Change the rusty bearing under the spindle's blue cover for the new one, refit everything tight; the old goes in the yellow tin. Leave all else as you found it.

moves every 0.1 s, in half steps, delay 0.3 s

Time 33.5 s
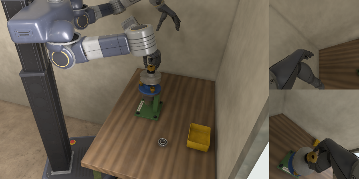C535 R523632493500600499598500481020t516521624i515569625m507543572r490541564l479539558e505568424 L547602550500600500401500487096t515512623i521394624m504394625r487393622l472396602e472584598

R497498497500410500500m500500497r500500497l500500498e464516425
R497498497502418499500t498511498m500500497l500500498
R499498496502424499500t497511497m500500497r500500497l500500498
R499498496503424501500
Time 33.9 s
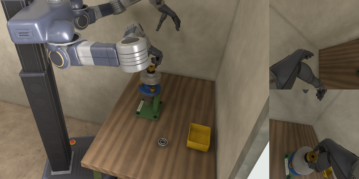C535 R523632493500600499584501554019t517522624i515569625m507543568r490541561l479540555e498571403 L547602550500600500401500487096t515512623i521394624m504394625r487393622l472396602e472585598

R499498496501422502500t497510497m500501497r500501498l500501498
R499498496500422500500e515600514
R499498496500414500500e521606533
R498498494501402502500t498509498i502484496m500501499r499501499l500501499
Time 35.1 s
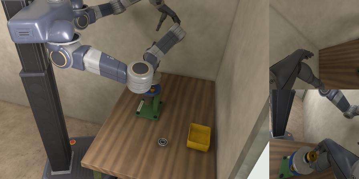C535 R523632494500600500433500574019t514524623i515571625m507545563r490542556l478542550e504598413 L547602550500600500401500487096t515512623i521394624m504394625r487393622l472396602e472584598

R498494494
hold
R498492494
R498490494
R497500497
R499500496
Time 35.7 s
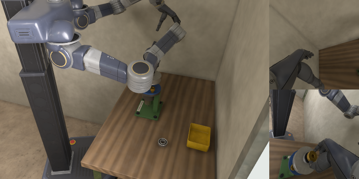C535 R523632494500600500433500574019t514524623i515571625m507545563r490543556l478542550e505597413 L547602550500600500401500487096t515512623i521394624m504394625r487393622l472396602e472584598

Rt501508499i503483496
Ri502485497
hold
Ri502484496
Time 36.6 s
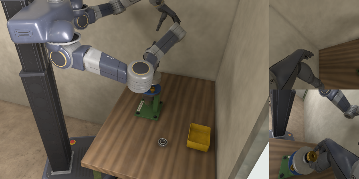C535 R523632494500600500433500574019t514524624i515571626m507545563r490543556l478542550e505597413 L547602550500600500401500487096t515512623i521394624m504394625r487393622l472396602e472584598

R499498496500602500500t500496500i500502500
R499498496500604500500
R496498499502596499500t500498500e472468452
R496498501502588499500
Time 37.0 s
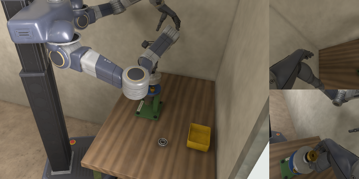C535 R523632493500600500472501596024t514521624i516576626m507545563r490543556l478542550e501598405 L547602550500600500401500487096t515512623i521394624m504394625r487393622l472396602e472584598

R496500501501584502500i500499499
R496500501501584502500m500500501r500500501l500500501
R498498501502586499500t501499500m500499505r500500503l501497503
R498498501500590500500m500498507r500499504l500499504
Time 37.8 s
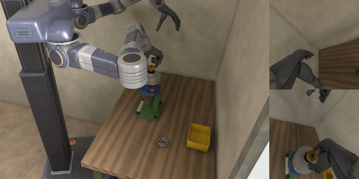C535 R523632493499600500589501546027t515518624i516576625m507544568r490542559l478540554e499583399 L547602550500600500401500487096t515512623i521394624m504394625r487393622l472396602e472584598

R497498499498606501500m500500502r500500502e514438611
R496496499497578499500l501500502e501438584
R496496499497534499500r500499501
hold
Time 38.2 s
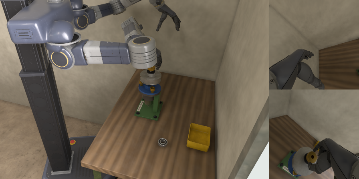C535 R523632493500600501595501470027t515517624i516576625m507543573r490541564l478539558e507577420 L547602550500600500401500487096t515512623i521394624m504394625r487393622l472396602e472585598

R499500496501502502500
hold
hold
R497500499500498500500t500505500i499496500
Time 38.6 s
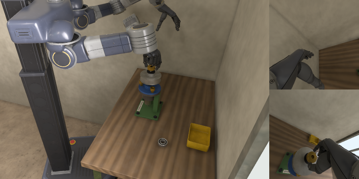C535 R523632493501600500585499447028t515517624i516576625m507543574r490540566l479539560e507569431 L547602550500600500401500487096t515512623i521394624m504394625r487393622l472396602e472584598

hold
R497498499500498500500t501501500
R499498498500496500500t500499500i500496500
hold
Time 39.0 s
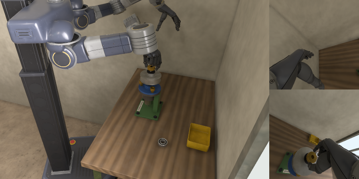C535 R523632493500600500585500447026t515518624i515574625m507543574r490540566l479539560e507570431 L547602550500600500401500487096t515512623i521394624m504394625r487393622l472396602e472585598

R499500498500496500500i500496500
R497500499500468500500i500496500
R497500499500428500500e487490431
R497498497502404499500t500504500
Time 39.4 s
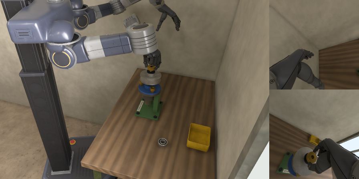C535 R523632493500600500586500449025t515517624i515570625m507543574r490540566l479539560e507569430 L547602550500600500401500487096t515512623i521394624m504394625r487393622l472396602e472585598

R497498497502398499500t501510499i502492498m500500497r500501498l500501498e470510392
R495498497500400500500t501514498i502487497r500500497l500500497
R496498499500406500500t500513498m500500497l501500497e462518413
R498498501503412501500t500513497i502485496m500500497r500500497l501500497e463516428
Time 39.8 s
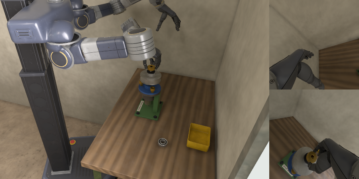C535 R523632493500600500600500503022t515519624i515569625m507543574r490540566l479539560e504569417 L547602550500600500401500487096t515512623i521394624m504394625r487393622l472396602e472585598

R497498499503418501500t500512498i502484496m500500497r500500497
R496498499502422499500m500500497l500500498
R496498499502444499500i502485496m500500497r500500497l500500498
R497498497501476502500m500500497l500500498e498514494
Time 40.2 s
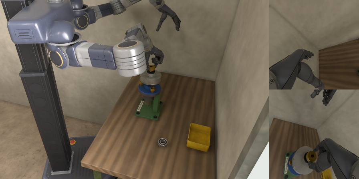C535 R524632493500600499574500567019t516522624i515569625m507544570r490540562l479539556e496572398 L547602550500600500401500487096t515512623i521394624m504394625r487393622l472396602e472585598

hold
Rm500500497r500501498l500501498
hold
hold
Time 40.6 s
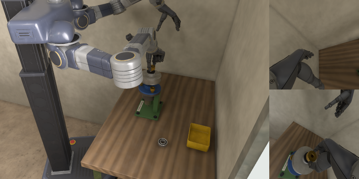C535 R524632493501600500548499588019t516523624i515569625m507544566r491540559l479539554e494579393 L547602550500600500401500487096t515512623i521394624m504394625r487393622l472396602e472585598

R497498497m500501498r499501499l500501499
R495494497
R495494497
R497494497i502484496r500501499l500501499
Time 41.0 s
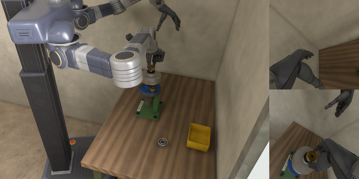C535 R524631493501600500548499588019t516522624i515569625m507544564r491541557l479540552e494578393 L547602550500600500401500487096t515512623i521394624m504394625r487393622l472396602e472585598

R497492499t500508499i502489498
R498492501t499504499i501493499m500500501
R498494501t500505499r500501501l501500501
R498496501m500500502r500500501
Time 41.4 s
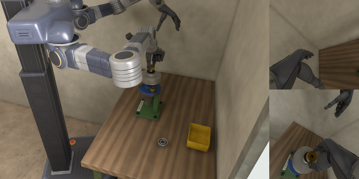C535 R523630493500600500549500587020t515521624i515568625m507545563r490542556l478542551e493578393 L547602550500600500401500487096t515512623i521394624m504394625r487393622l472396602e472585598

R498496501t501507499
Rt501509498i501492498
R497498499t501510498i501490498m500500499r500501499
Rt501512498i502488497l500500499
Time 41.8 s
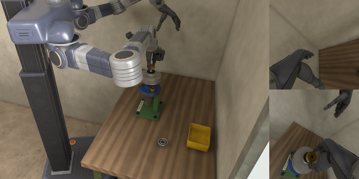C535 R523630493500600500549500587021t515520625i515568625m507545564r490542557l479542552e493578393 L547602550500600500401500487096t515512623i521394624m504394625r487393622l472396602e472585598

R497488499t501514497i502487496
R497472499i502486496
R502474479500504500500
R505492448500512500500e469496462
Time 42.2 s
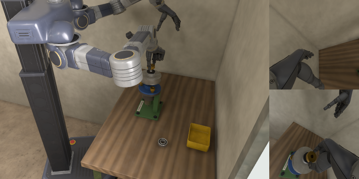C535 R523629493500600500549500587021t515520624i515568625m507545563r490543556l479542551e494577393 L547602550500600500401500487096t515512623i521394624m504394625r487393622l472396602e472585598

R508518424500518500500e453504445
R509542415500520500500e448520443
R508554413500522500500e445528444
R510556413500522500500e442530449
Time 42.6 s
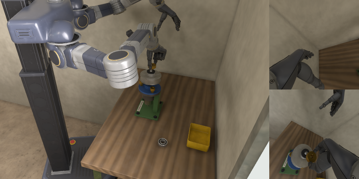C535 R524626486500600500554500584020t515521624i515567625m507545563r490543556l478542551e490576389 L547602550500600500401500487096t515512623i521394624m504394625r487393622l472396602e472585598

R510562419500522500500e448534460
R507570429498526501500e457534470
R505580442497530499500e468538479
R504588459499532498500e482552489 Le502502499
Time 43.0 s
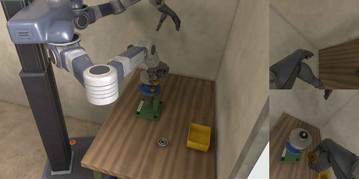C535 R527639466500600501567500574020t515521624i515567625m507545563r490543556l478542551e477581377 L547602550500600500401500487096t515512623i521394624m504394625r487393622l472396602e472584598

R501592477500534500500
R499596490498536501500
R499596496497536499500
R499594498499536498500
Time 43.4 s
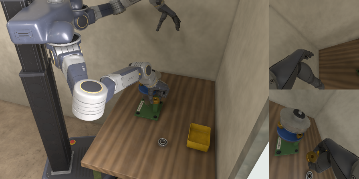C535 R528658454500600500583500556020t515521624i515567625m507545563r490543556l478542551e469591372 L547602550500600500401500487096t515512623i521394624m504394625r487393622l472396602e472585598

R499592498499536498500e487596531
R499588498497534499500e486586534
R498572501497526499500e485570532
R498550501499518498500e489548524
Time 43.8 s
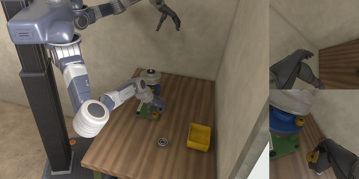C535 R528680453499600500595500531020t515521624i515567625m507545563r490543556l478542551e467613375 L547602550500600500401500487096t515512623i521394624m504394625r487393622l472396602e472585598

R499528498499512498500
hold
hold
Rt502514497m500501499
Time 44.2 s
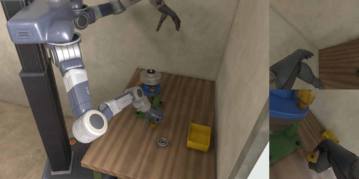C535 R528694453500600500599500513020t515521624i515567625m507545563r490543556l478542551e464628381 L547602550500600500401500487096t515512623i521394624m504394625r487393622l472396602e472584598

hold
hold
R499496503
hold
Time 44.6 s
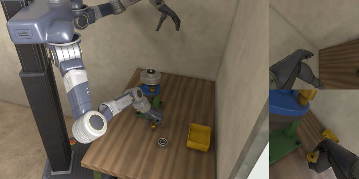C535 R528695453500600499599500512021t515521624i515567625m507545563r490543556l478542551e463629382 L547602550500600500401500487096t515512623i521394624m504394625r487393622l472396602e472584598

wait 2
R497500499
R497504499501500502500
R498508501
R498508501
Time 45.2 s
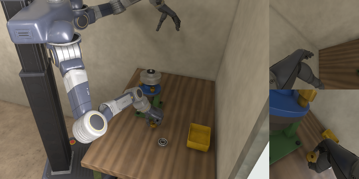C535 R528695453500600499599500512021t516521624i515567625m507546562r490543556l478542551e463629382 L547602550500600500401500487096t515512623i521394624m504394625r487393622l472396602e472584598

R498506501
R500506500
R498506501
R497506499
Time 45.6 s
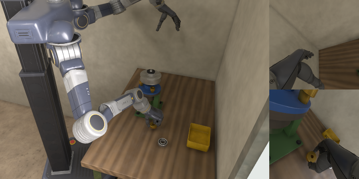C535 R528697453499600500599501512021t516521624i515567625m507546562r490543556l478542551e463630383 L547602550500600500401500487096t515512623i521394624m504394625r487393622l472396602e472584598

R497508499
R498508501
hold
R497506499
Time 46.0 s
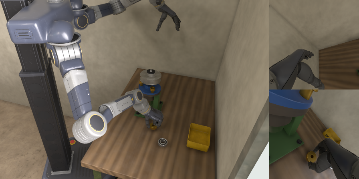C535 R528698453500600500599501512021t516521624i515567625m507546562r490543556l478542551e463631383 L547602550500600500401500487096t515512623i521394624m504394625r487393622l472396602e472584598

R497498499
R497498499
hold
hold
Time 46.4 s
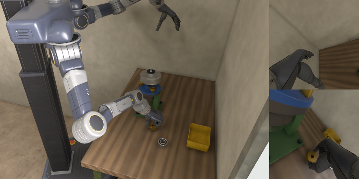C535 R529699454500600500599500512021t516521624i515567625m507546562r490543556l478542551e463631383 L547602550500600500401500487096t515512623i521394624m504394625r487393622l472396602e472584598

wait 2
Lm500501500
Li498500500m500515500r500508501l500501501
Li496500500m500547485r500538496l502520507
Li495500500m501555465r502563471l505552499
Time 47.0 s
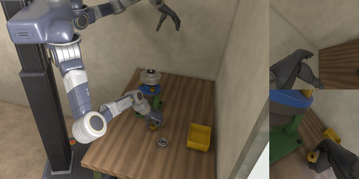C535 R528699453500600500599501512021t516521624i515567625m507546562r490543556l478542551e463631383 L547602550500600500401500487096t515512623i521394624m504394625r487393622l472396602e472584598

Lm502543453r502554450l507563471
Li498500500m502518464r503528451l505543452
Ll502514460
Lm501501494l500500484
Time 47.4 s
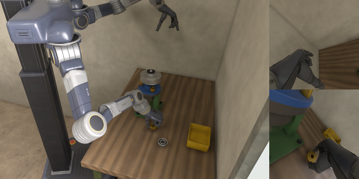C535 R528699453499600500599501512021t516521624i515567625m507546562r490543556l478542551e463631383 L547602550500600500401500487077t515512623i517395624m505446602r488446607l475433608e472584598

Lr500499497l501500498
Rt500507499i501493499 L493502492t500492501i500508501r500499498l501500497
R498500501499500498500t501500500i500499500 L489510478t500488501i500511501l500499497
Rt500499500i500501500 L483520459t500488501i500512501
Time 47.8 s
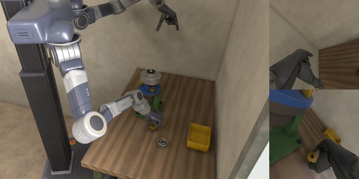C535 R528699453499600500599501512021t516521624i515567625m507546562r490543556l478542551e463631383 L547602550500600500401500487072t515512623i516395624m506456575r490460568l478462562e472584598

R497500499t500497500i500503500 L476528443t500488500i500513500
R497492499t500497500i500504500 L470534432t500487500i500512500
R497476499t500493500i500510500m500499503r500499502l500499501 L468538424t500486500i500513500m500500499r500500499l500500499e524506476
R500462500t499496500m500498507r500500504l501497503 L465538421t500497500i500503500m499500500r500501500l501500500
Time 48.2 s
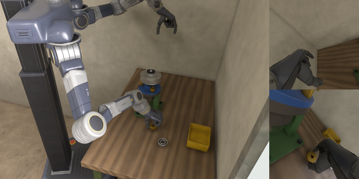C535 R528699454500600499599500512023t516519624i515569625m507546562r490543556l478542551e462631383 L544605543500600500401500487054t515500624i516407625m507456575r490459566l479461560e473586597

R500454500t499498500m500498507r500499504l500498505 L464538419t500491500i500510500m500500499
R498454501m499499507r500497504l500499503 L466540420t500501500i500498500m500501500r500500501
R498462501t500501500m499500505r500497504l500500502 L467540422
R498474501r500499505l500500502 L465538423e532508454
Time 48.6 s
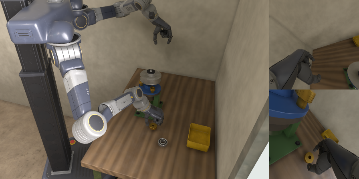C535 R528693453500600499599500512033t516513624i515578625m507544567r490543559l479540553e463630382 L537614526500600500401500487036t515488624i516419625m506456574r490460566l479461559e478588592

Rm500500502 L465538421e532504448
Rr500500502 L466538425
Rm500500501r500500501l501500502 L470534432
L477526446
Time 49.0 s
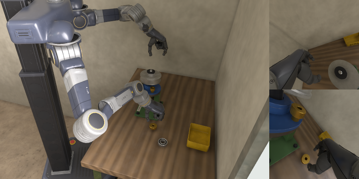C535 R528686453500600499599500512032t515514624i515579625m506543573r490540564l478539556e464627381 L530623509500600500401500487036t515488624i516418625m506457574r490460566l479461560e486590581

L482518462
Rl500500501 L487510479
Rl500500501 L494504494
hold
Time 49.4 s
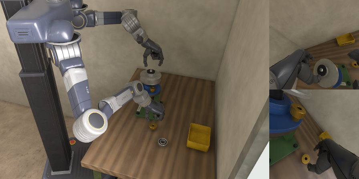C535 R528686453500600499599500512032t515514624i515579625m506543574r490540566l479539558e464626381 L524630495500600500401500487036t515489624i516418625m506457574r490460566l479461560e492593569

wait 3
L497500503
L497498505
hold
hold
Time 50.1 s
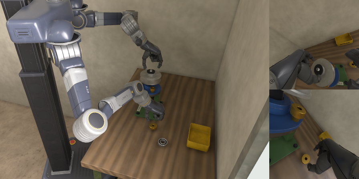C535 R528686453500600499599500512032t515514624i515579625m506543574r490540566l479539559e464626381 L523631493500600500401500487036t515489624i516418625m506457574r490460566l479461560e493594566

hold
L494512502
L492526501499502498500e497512505
L494528502e497510509
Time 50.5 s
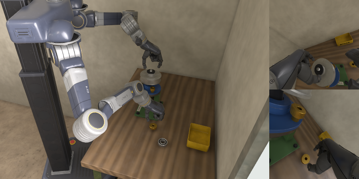C535 R528686453500600499599500512032t515514624i515579625m506543574r490540566l479539559e464626381 L523631493500600500401500487036t515489624i516418625m506457574r490460566l479461560e493594567

L496526501
L498524501
L498522501
L499514503
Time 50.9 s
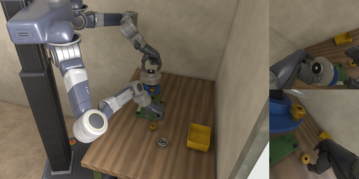C535 R528686453500600499599500512032t515514624i515579625m506543574r490540566l479539559e464627381 L523636493501600500401501488036t515489624i516418625m506457574r490460566l479461560e492596568

hold
hold
L496498501
Lt500496500i500504500
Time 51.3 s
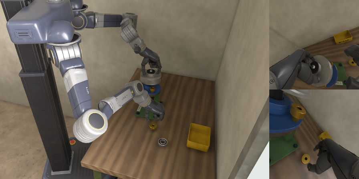C535 R528686453500600499599500512032t515514624i515579625m506543574r490540566l479539559e464626381 L523640493501600500401501488036t515489624i516418625m506457574r490460566l479461560e492598568

Lt500495500i500505500
hold
Lt500496500i500505500
Lt500496500i500505500
hold
Lt500496500i500504500
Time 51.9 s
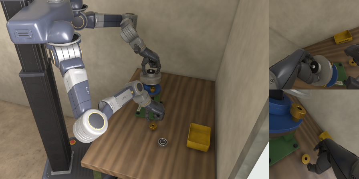C535 R528686453500600499599500512032t515514624i515579625m506543574r490540566l479539559e464626381 L523640493501600500401501488030t515485624i516422625m506457574r490460566l479461560e492598568

Lt499496500i499504500m500499500
Lt499496500i499504500
Lt500499500i500499500
Lt501490498i501510498m500500499r500500499l500500499
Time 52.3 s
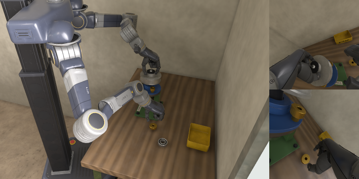C535 R528686453500600499599500512032t515514624i515579625m506543574r490540566l479539559e464626381 L523640493501600500401501488024t515481624i516427625m506457574r490460566l479461560e492598568

Lt502480495i503521495m500500497r500500497l500500497
Lt503472491i504529490
Li504527491m500500497r500500497
Lt502472491i504528490m500500497r500500497l501500497
Lm500500497
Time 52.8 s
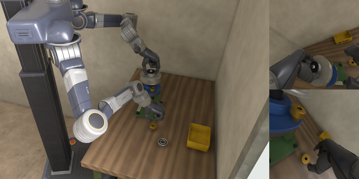C535 R528686453500600499599500512032t515514624i515579625m506543574r490540566l479539559e464626381 L523640493501600500401501488019t515477624i515429625m506456572r490460564l479461558e492598568

Lm500500497r500500497
Lm500500497r500500497l500500498
hold
Lt504472491m500500497r499499497l500500498
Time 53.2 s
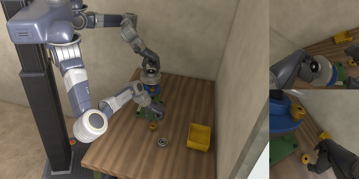C535 R528686453500600499599500512032t515514624i515579625m506543574r490540566l479539559e464626381 L523640493501600500401501488018t515476624i517430625m506456568r491460561l479461555e492598568

L498490501
L498482501
L499470503m500499498r500499499l500499499
L496460501
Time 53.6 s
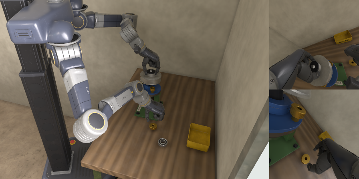C535 R528686453500600499599500512032t515514624i515579625m506543574r490540566l479539559e464626381 L523640493501600500401501488018t514476624i517430625m506456565r490460558l479461553e492598568

L496456501e503476497
L498456501t505472491r500499499l500499499e503474497
L498458501e503478497
Re506496498 L498452501e501480497
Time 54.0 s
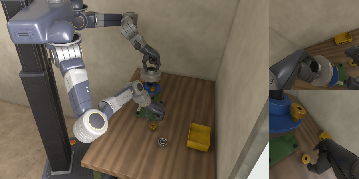C535 R529686453500600499599500512032t515514624i515579625m506543574r490540566l479539559e464627381 L523635493500600500401500488019t515476624i517430625m506455563r490459557l479460552e492596568

L499450503e502474499
L498452507
L501458529
L507462556
